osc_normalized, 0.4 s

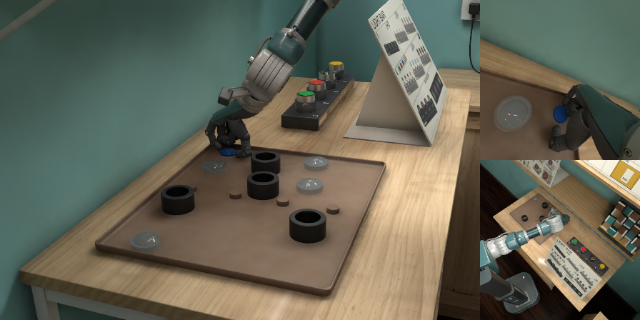R 258 -705 0, -1 0 -100, -11 -99 0, 28, tips 16 17 107, 16 77 108, 6 44 74, -10 40 66, -21 40 59. Base. Camera 1167 64 494, -71 -58 -39, -62 78 -3

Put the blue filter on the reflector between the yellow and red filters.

[-0.005, -0.001, -0.010, 0.000, 0.000, 0.000, 0.45, 0.000, 0.024, 0.001, 0.002, -0.021, -0.001, 0.000, 0.000, 0.000, 0.000, 0.000, 0.000, 0.000, 0.000, 0.000, 0.000, 0.000, 0.000]
